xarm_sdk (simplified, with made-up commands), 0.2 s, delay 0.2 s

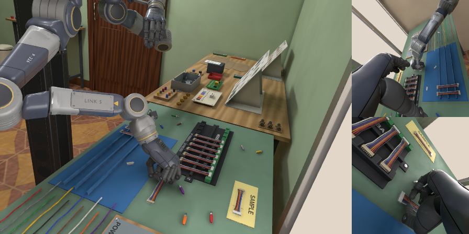R 437 -336 0, -2 -19 -98, 98 -18 2, 3, tips 18 33 106, 19 58 108, 7 45 64, -10 43 57, -21 41 52. L 288 22 318, 5 -25 -97, -18 95 -26, 96, tips 15 12 123, 21 -106 124, 4 -106 125, -13 -107 122, -28 -104 102. Base. Camera 489 -893 490, -6 90 -44, 98 13 12
right.set_servo_cartesian([436.9, -336.4, 0.2, 179.1, 11.0, 79.6])
right.set_gripper_position(28)
right.move_thumb(17.8, 33.3, 106.5)
right.move_index(18.6, 58.3, 108.1)
right.move_middle(6.7, 44.6, 64.4)
right.move_ring(-9.9, 42.7, 56.8)
right.move_little(-21.3, 41.0, 51.7)
left.set_servo_cartesian([288.0, 22.4, 318.2, -165.0, -0.1, -169.3])
left.set_gripper_position(850)
left.move_thumb(15.1, 12.0, 123.1)
left.move_index(21.1, -105.7, 124.2)
left.move_middle(4.0, -106.2, 125.3)
left.move_ring(-12.5, -106.9, 121.5)
left.move_little(-28.1, -104.4, 102.2)
base.move(0.0, 0.0, 0.0)

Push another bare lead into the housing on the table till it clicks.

right.set_servo_cartesian([440.1, -315.5, -0.3, 179.1, 10.0, 78.1])
right.set_gripper_position(3)
right.move_thumb(17.8, 36.3, 104.5)
right.move_index(19.4, 54.3, 106.0)
right.move_middle(6.8, 44.6, 64.0)
right.move_ring(-10.2, 43.1, 56.2)
right.move_little(-20.9, 40.9, 51.7)
left.set_servo_cartesian([287.8, 22.2, 318.3, -164.9, -0.1, -169.3])
